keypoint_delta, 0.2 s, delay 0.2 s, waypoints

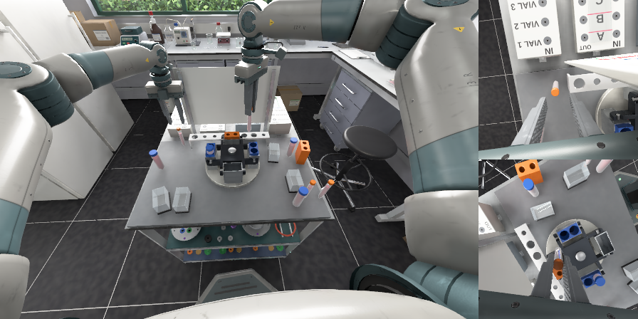R 41 328 539, 1 100 -1, -55 -1 -83, 17. L -284 424 611, 0 100 -1, 100 0 8, 44. Base. Camera 600, 0 75 66, 100 0 0

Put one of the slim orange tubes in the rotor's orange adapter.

R442521536490499490512499516 L492517507499501500499500503 B500500500
